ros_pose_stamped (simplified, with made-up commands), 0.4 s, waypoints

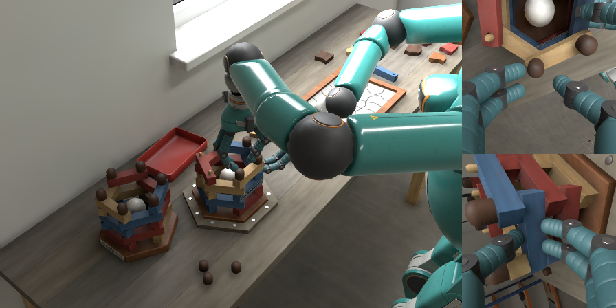R 485 178 100, 56 67 -49, -31 -38 -87, 15, tips 0 -22 146, 12 10 144, -12 10 144. L 478 272 183, 0 1 -100, -64 -77 -1, 27, tips 0 23 145, 12 -21 146, -12 -21 146. Base. Camera 81 1032 924, 37 -67 -65, -88 -48 0
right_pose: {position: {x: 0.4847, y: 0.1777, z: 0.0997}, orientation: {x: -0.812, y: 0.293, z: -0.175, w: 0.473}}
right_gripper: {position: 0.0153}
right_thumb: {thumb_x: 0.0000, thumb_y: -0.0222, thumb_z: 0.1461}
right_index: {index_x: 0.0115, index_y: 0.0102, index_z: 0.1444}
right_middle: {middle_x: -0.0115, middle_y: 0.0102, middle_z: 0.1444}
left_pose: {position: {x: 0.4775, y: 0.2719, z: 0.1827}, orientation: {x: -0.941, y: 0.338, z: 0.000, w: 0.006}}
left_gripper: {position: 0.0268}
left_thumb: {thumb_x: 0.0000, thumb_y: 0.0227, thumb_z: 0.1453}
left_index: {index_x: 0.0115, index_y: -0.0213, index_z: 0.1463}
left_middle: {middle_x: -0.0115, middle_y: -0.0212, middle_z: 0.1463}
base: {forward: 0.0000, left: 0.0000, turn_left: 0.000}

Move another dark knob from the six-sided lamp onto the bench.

right_pose: {position: {x: 0.4922, y: 0.1849, z: 0.0846}, orientation: {x: -0.817, y: 0.296, z: -0.169, w: 0.466}}
right_gripper: {position: 0.0000}
right_thumb: {thumb_x: 0.0000, thumb_y: -0.0109, thumb_z: 0.1432}
right_index: {index_x: 0.0115, index_y: 0.0101, index_z: 0.1455}
right_middle: {middle_x: -0.0115, middle_y: 0.0104, middle_z: 0.1456}
left_pose: {position: {x: 0.4805, y: 0.2748, z: 0.1517}, orientation: {x: -0.943, y: 0.334, z: 0.002, w: 0.006}}
left_gripper: {position: 0.0208}
left_thumb: {thumb_x: 0.0000, thumb_y: 0.0177, thumb_z: 0.1443}
left_index: {index_x: 0.0115, index_y: -0.0178, index_z: 0.1458}
left_middle: {middle_x: -0.0115, middle_y: -0.0177, middle_z: 0.1458}
